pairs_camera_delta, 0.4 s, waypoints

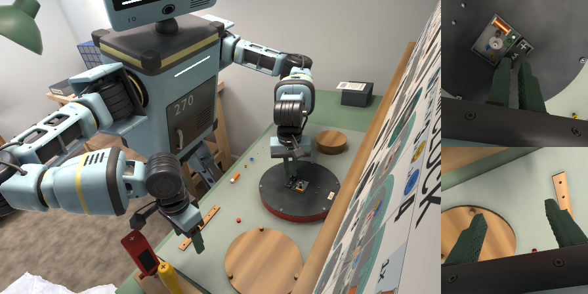R -77 222 629, 17 80 57, -70 -31 65, 70. L 220 78 810, 18 81 55, -97 4 25, 11. Base. Camera 651, -18 -80 -57

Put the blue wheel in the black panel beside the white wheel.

R: position x=+0 y=+0 z=+0 rotation rx=+0.0 ry=+0.0 rz=+0.0 | L: position x=-49 y=-38 z=+72 rotation rx=-2.4 ry=-13.6 rz=-8.9 grip=+5
